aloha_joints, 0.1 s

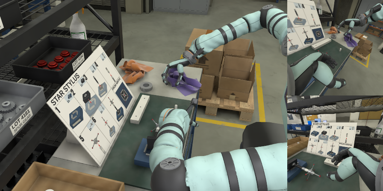R joints 27 86 -45 110 118 -21 26, 449 -283 1022, 0 71 -71, 100 0 0, 28, tips 12 19 104, 20 59 105, 6 60 105. L joints 75 37 -88 105 91 -30 77, 344 -95 991, -60 -52 -61, -78 55 30, 45, tips 13 -11 104, 18 -68 105, 4 -68 105. Torso joints 339. Base. Camera 284 649 1649, 24 -77 -59, -96 -28 -2
[1.305, 0.638, -1.533, 1.827, 1.582, -0.520, 1.335, 0.56, 0.013, -0.011, 0.104, 0.018, -0.068, 0.105, 0.004, -0.068, 0.105, 0.479, 1.507, -0.794, 1.927, 2.059, -0.359, 0.458, 0.35, 0.012, 0.019, 0.104, 0.020, 0.059, 0.105, 0.006, 0.060, 0.105, 0.339, 0.000, 0.000, 0.000]

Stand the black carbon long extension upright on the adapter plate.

[1.282, 0.557, -1.426, 1.806, 1.456, -0.904, 1.588, 0.56, 0.013, -0.010, 0.104, 0.018, -0.068, 0.105, 0.004, -0.068, 0.105, 0.478, 1.505, -0.795, 1.926, 2.058, -0.359, 0.457, 0.35, 0.012, 0.019, 0.104, 0.020, 0.060, 0.105, 0.006, 0.060, 0.105, 0.339, 0.000, 0.000, 0.000]
